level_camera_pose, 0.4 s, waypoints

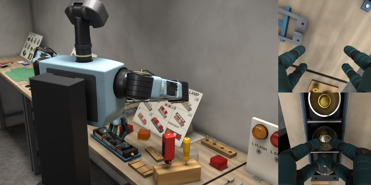R -105 737 1434, 0 100 0, 81 0 59, 15, tips 18 -14 130, 19 17 130, -19 4 126, -19 -5 126. L -269 701 1769, 0 100 0, -53 0 -85, 66, tips 19 41 130, 19 -42 131, -19 -41 131, -19 41 131. Base. Camera 1666, 0 33 94, 100 1 0
R474684609500600500581500559015t500500500i500500500m500500500r500500500 L433675692500600500447500415066t500500500i500500500m500500500r500500500 B500500500

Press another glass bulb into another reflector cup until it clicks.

R474687608500600500581500559001t500533479i500452459m500466469r500534469 L433675692500600500447500416066i500499500m500499500r500501500 B501500500
